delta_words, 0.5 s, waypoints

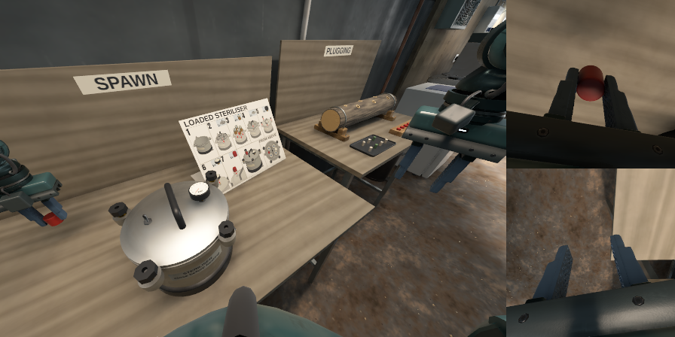R 314 209 244, 0 100 0, -71 0 71, 44. L -536 377 279, 0 100 0, 84 0 54, 28. Base. Camera 479, 0 61 80, 100 0 0

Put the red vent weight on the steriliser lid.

R right 0 L right 82 up 98 near 14 tipaway 0 close 4 B500500500
